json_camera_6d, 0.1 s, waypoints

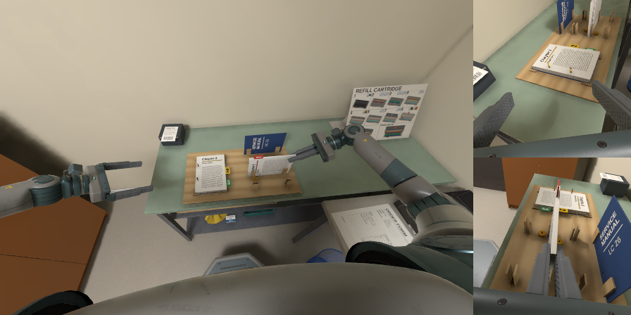R 245 4 753, -86 37 35, -10 -80 59, 8. L -370 73 659, 69 -8 72, 59 65 -49, 128. Base. Head -8 53. Camera 736, 0 -60 -80
{"right": {"position": [0.245, 0.004, 0.753], "rotation": [-0.496, -0.473, -0.728, -0.102, -0.801, 0.590], "gripper": 0.008}, "left": {"position": [-0.370, 0.073, 0.659], "rotation": [0.429, -0.758, -0.491, 0.587, 0.647, -0.486], "gripper": 0.128}, "base": [0.000, 0.000, 0.000], "head": [-0.139, 0.923]}

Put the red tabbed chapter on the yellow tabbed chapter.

{"right": {"position": [0.243, -0.024, 0.714], "rotation": [-0.495, -0.483, -0.722, -0.094, -0.796, 0.597], "gripper": 0.000}, "left": {"position": [-0.370, 0.073, 0.659], "rotation": [0.427, -0.758, -0.493, 0.589, 0.647, -0.484], "gripper": 0.128}, "base": [0.000, 0.000, 0.000], "head": [-0.136, 0.920]}
